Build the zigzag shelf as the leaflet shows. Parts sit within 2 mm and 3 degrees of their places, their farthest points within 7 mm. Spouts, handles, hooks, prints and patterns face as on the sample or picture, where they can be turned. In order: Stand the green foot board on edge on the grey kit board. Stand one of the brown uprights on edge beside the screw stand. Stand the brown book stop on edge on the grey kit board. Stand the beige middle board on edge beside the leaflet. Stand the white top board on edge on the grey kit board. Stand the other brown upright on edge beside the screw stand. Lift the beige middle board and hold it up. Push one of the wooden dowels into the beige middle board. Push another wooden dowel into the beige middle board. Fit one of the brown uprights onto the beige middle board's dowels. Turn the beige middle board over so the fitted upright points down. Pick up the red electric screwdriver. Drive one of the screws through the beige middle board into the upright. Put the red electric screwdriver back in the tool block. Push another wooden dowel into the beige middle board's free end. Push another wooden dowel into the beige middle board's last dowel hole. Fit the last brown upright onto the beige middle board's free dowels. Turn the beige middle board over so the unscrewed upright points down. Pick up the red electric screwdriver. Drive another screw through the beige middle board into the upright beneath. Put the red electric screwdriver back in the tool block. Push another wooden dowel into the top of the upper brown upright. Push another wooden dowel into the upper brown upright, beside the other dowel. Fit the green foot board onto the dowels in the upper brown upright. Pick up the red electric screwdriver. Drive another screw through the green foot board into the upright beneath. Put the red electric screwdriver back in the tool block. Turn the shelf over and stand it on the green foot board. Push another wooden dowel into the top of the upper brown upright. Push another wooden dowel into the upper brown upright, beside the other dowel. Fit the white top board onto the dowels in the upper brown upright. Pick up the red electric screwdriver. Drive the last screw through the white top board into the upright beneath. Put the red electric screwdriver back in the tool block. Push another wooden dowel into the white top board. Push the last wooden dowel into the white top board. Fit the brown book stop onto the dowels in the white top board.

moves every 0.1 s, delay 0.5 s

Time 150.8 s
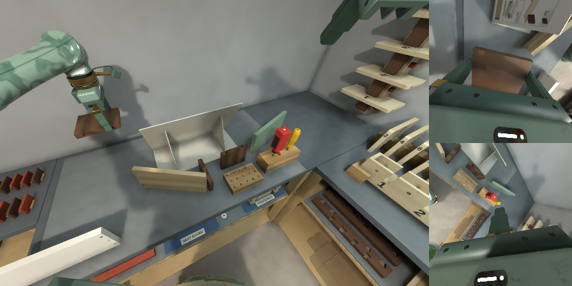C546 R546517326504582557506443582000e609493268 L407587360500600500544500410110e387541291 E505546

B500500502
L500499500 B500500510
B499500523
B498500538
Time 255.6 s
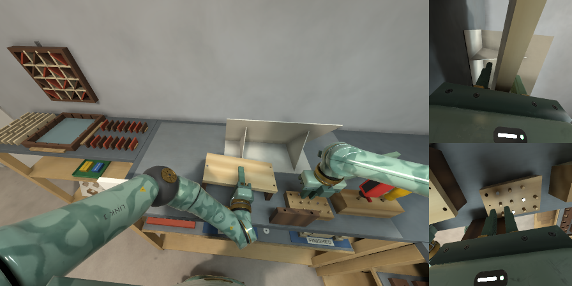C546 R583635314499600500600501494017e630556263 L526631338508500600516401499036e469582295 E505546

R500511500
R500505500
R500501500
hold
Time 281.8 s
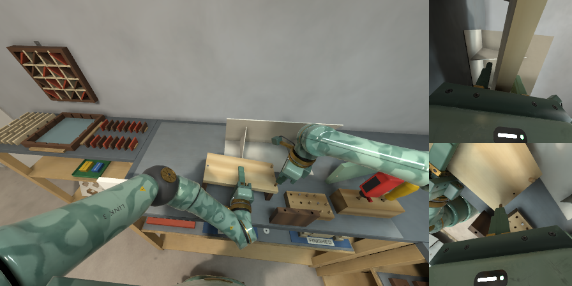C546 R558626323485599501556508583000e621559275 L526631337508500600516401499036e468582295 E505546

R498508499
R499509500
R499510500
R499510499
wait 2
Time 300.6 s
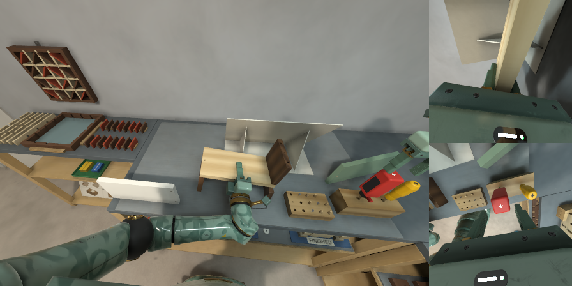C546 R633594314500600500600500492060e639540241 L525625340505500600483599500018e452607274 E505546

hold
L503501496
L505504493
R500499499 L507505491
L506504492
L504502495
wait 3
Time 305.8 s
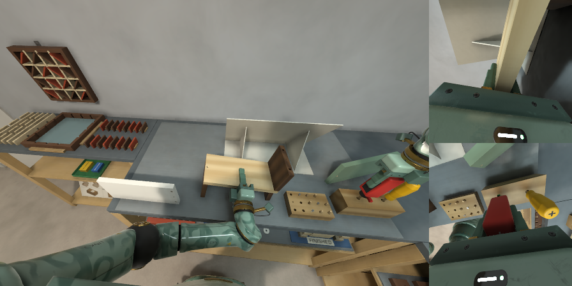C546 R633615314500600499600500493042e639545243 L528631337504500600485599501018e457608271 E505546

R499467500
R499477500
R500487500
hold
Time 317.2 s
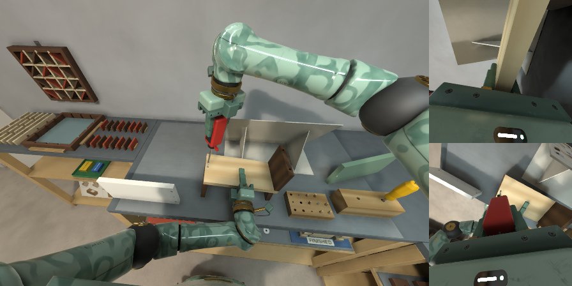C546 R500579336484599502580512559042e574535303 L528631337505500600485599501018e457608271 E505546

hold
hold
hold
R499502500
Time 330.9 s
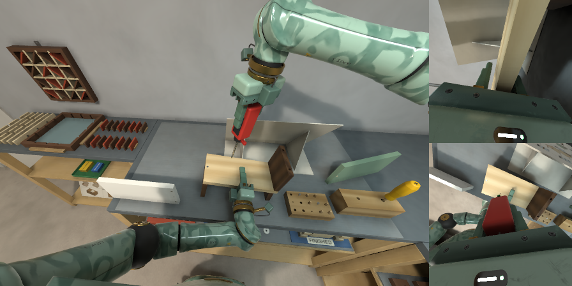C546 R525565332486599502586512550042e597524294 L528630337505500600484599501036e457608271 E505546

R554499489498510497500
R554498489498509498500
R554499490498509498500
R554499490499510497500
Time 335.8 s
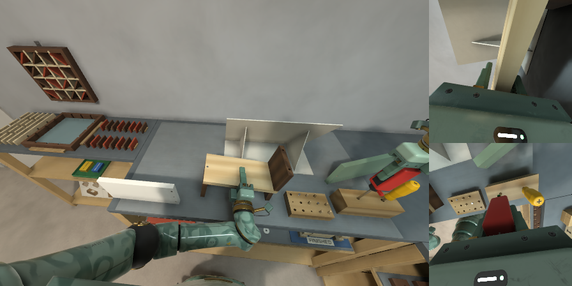C546 R633606314500600501600500493042e639542242 L528631337505500600484599501036e457608271 E505546

R500501500
hold
hold
R499501500500500500518
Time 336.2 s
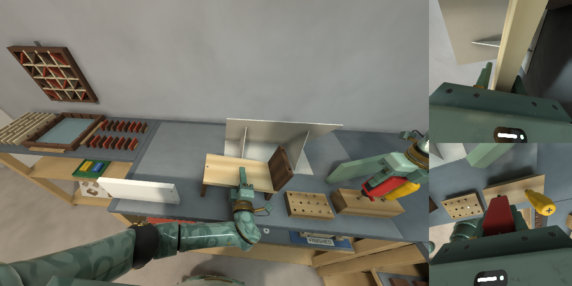C546 R633616314500600501600500493042e639544243 L528631337505500600484599501036e457608271 E505546

hold
hold
R500499499
hold
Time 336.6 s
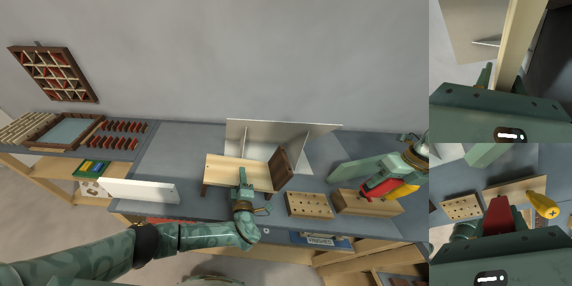C546 R633616314500600501600500493042e639544243 L528631337505500600484599501036e457608271 E505546

hold
hold
R500494500
R500486500
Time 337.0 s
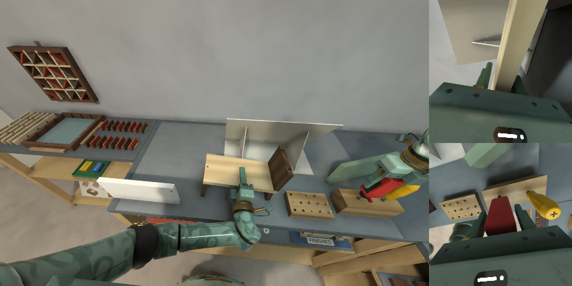C546 R633616314500600501600500493060e639544243 L528631337505500600484599501036e457608271 E505546

R500475499
R499466499
R496459500
R492458501
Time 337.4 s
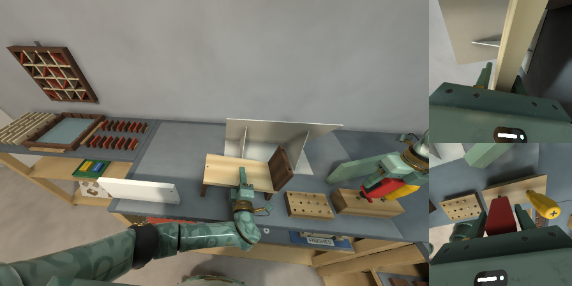C546 R633616314500600501600500493060e639544243 L528631337505500600484599501036e457608271 E505546

R483464502
R472474504499500500479
R460484506
R453494507499500500460
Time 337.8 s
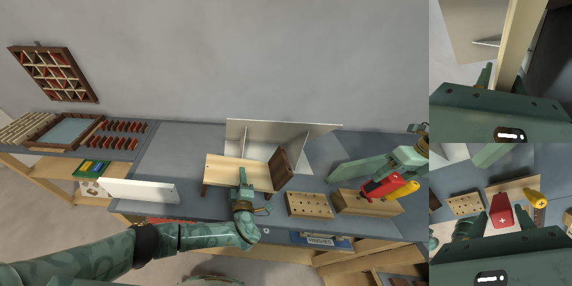C546 R633602314500600501600500493060e639542241 L527631337505500600484599501036e457608271 E505546

R452503507499500500478
R456510507500499500500
R464522505500499500500e494502518
R473533504
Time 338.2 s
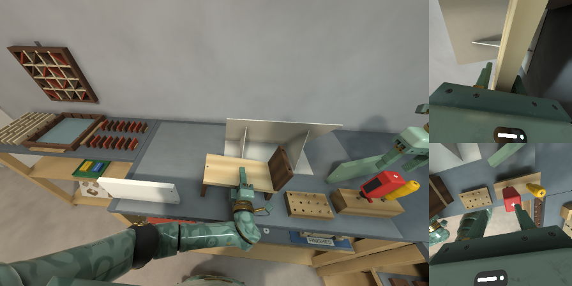C546 R622590316500600501600500493039e638539245 L528631337505500600484599501036e457608271 E505546

R481542503
R486549502
R489551502
R489551502
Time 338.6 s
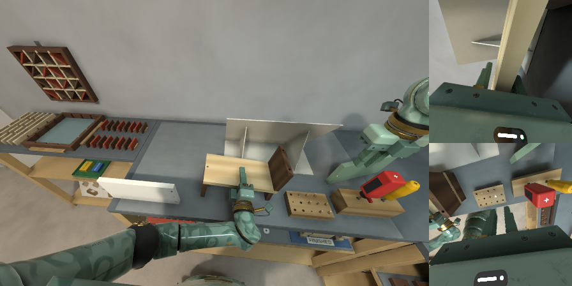C546 R603595319501600500600499493017e636540253 L528631337505500600484599501036e457608271 E505546

R490548502
R491542502
R494531501
R496520500
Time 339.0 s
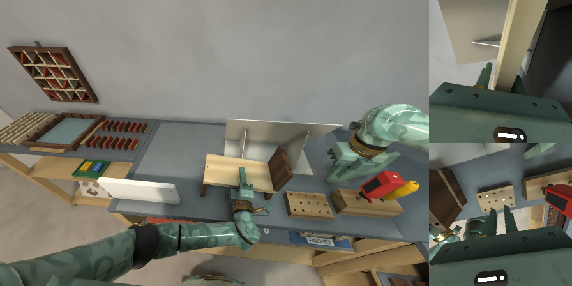C546 R596615320500600500600500494017e633547258 L528631337505500600484599501036e457608271 E505546

R498509500
hold
hold
hold
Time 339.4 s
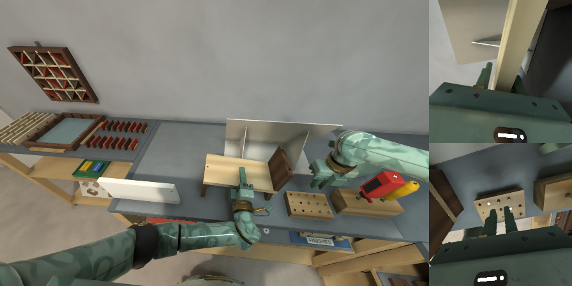C546 R592633320500600500600500494017e630554262 L528631337505500600484599501036e457608271 E505546

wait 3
R500507499
R500515499499501500500
R499520499
R500521499
R499517499
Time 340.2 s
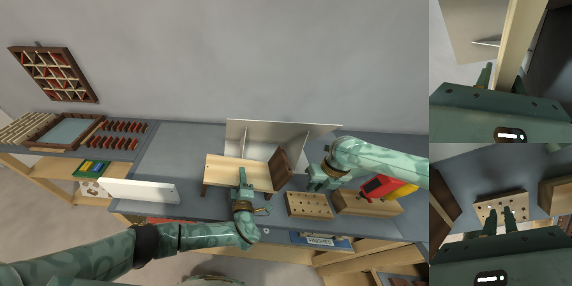C546 R592635320500600500600500494017e630555263 L528631337505500600484599501036e457608271 E505546

R500511500
R500505500
hold
hold
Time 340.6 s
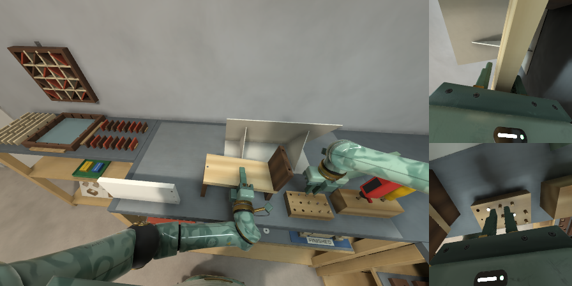C546 R592642320500600499600500493017e628559264 L528631337505500600484599501036e457608271 E505546

R500499500500500499483
hold
R499500500500500500500
hold
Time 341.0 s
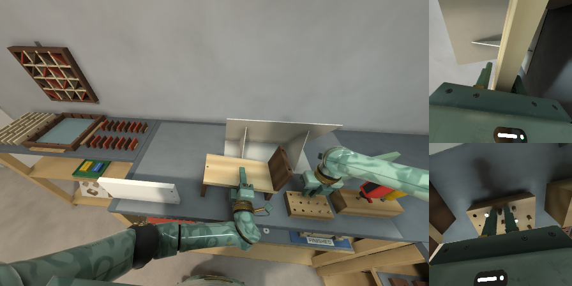C546 R591646320500600499600500493017e628560265 L528631337505500600484599501036e457608271 E505546

R500499499
hold
hold
hold
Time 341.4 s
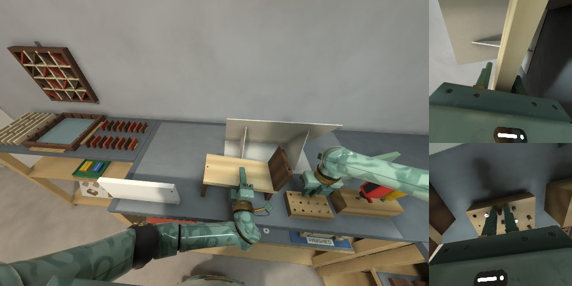C546 R592646320501600499600499493017e627560265 L528631337505500600484599501036e457608271 E505546

hold
hold
R500496500
R500492500
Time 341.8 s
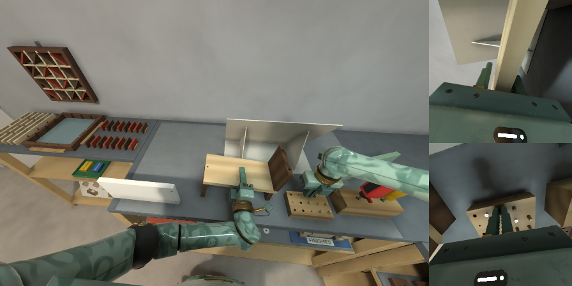C546 R591646320500600499600500493006e628560265 L528631337505500600484599501036e457608271 E505546

R499484500
R498477500500499500500
R497469502500497500500e505484499
R494462504500496501500e504482501
R492455506500495501500e503481502
R491451507500493501500
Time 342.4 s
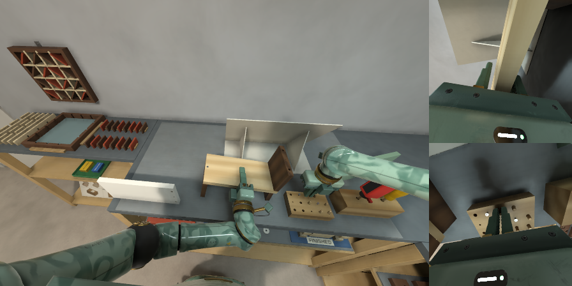C546 R592644320500600499600500493006e628559264 L528631337505500600484599501036e457608271 E505546

R490450507500492501500
R489450508500492502500
R488454509500490502500
R487460511500488502500
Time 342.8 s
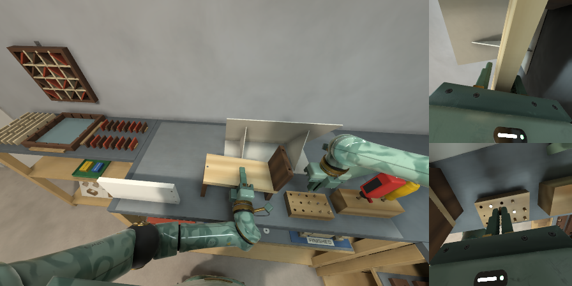C546 R590630321500600500600500497006e630551264 L528631337505500600484599501036e457608271 E505546

R485471514500484502500
R481481517501480503500
R478491519502476503500
R477497520503473504500
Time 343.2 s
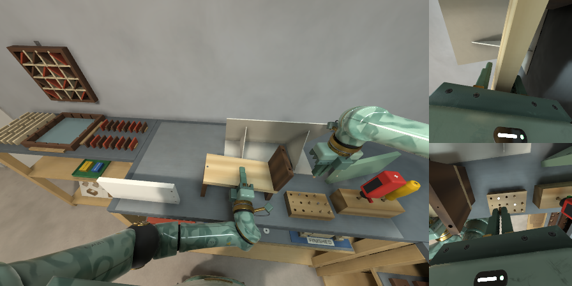C546 R585606325497600501599503511006e630544266 L527631337505500600484599501036e457608271 E505546

R475500521504472504500
R474500523504473504500
R475500523504475503500
R476501521504478503500
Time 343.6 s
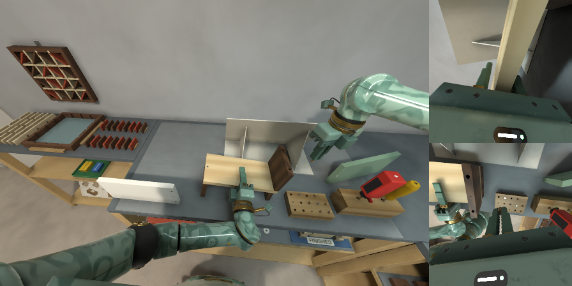C546 R579597331494600500594506534006e625541273 L528631337505500600484599501036e457608271 E505546

R481501516504484503500
R487500511503489502500
R494499505
hold
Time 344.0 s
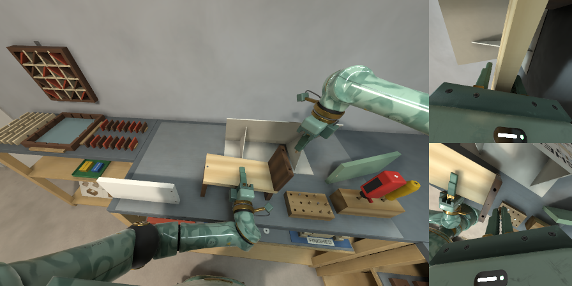C546 R568597340488599500573509568006e617545282 L528631337505500600484599501036e457608271 E505546

R500499500
hold
hold
hold
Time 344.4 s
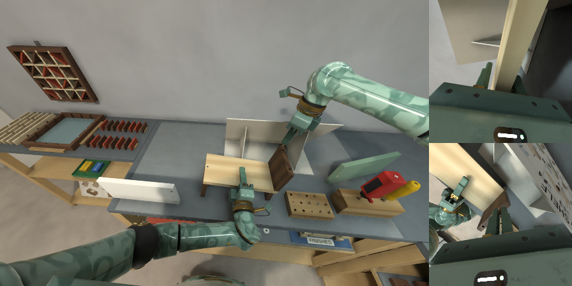C546 R561598346484599501556508583006e612547286 L528631337505500600484599501036e457608271 E505546

hold
R503502498
R505503496
R507505494
R507505494500499500500
R505506496
R502506498
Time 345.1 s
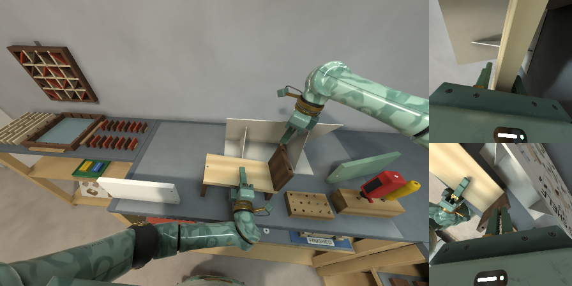C546 R561598347484599502556508583006e612547286 L528631337505500600484599501036e457608271 E505546

R500507499
R499507499
R499506500
R499505500
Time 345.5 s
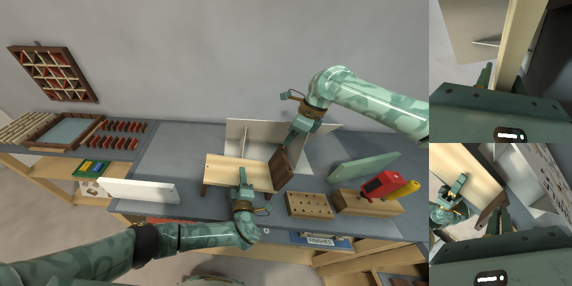C546 R564600345484599502555508583006e614548284 L528631337505500600484599501036e457608271 E505546

hold
hold
hold
hold
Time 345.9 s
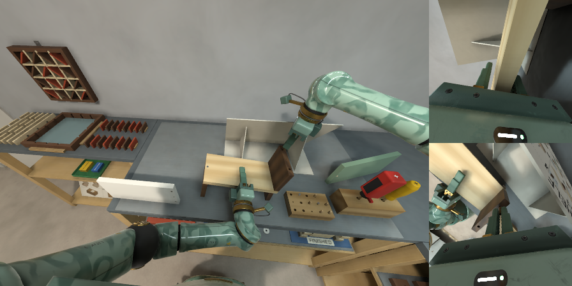C546 R564603344484599502555508583006e614550284 L528631337505500600484599501036e457608271 E505546

R500500500500500499511
hold
R500500500500500500500
hold
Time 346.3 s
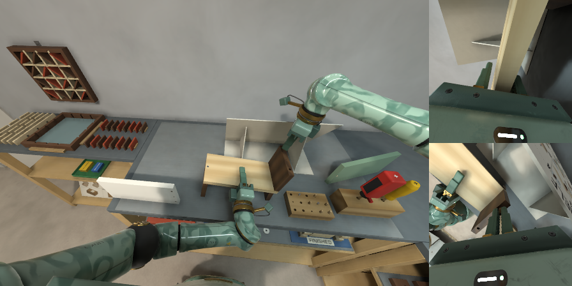C546 R563604344484599501555508583006e614550284 L528631337505500600484599501036e457608271 E505546

R500498499
R501490499
R502483499
R502487499
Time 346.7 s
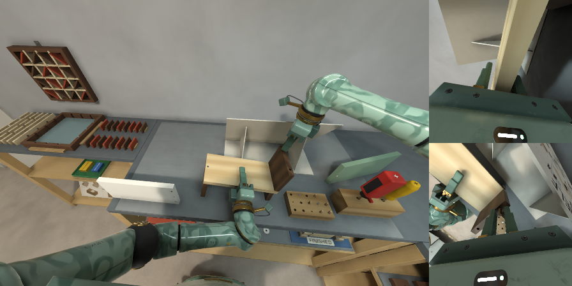C546 R563604344485599501555507583017e614550284 L528631337505500600484599501036e457608271 E505546

hold
R500499500
R499499500500500500483
hold
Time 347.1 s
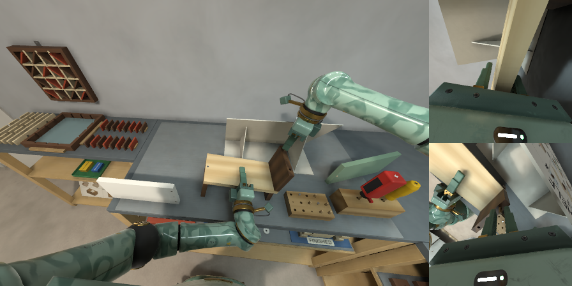C546 R564601344485599501555507583017e615548284 L528631337505500600484599501036e457608271 E505546

hold
hold
R500500500
R500503500
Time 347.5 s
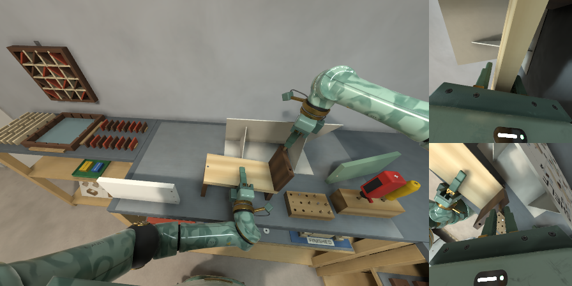C546 R564599344485599501555507583002e615547284 L528631337505500600484599501036e457608271 E505546

R499506499
R499508499
R498508500
R498509500
R498511500
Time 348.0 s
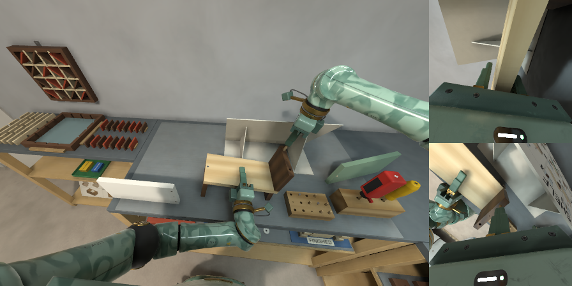C546 R564600344485599501555507583000e615548284 L528631337505500600484599501036e457608271 E505546

R498512500
R499512500
R499510499
hold
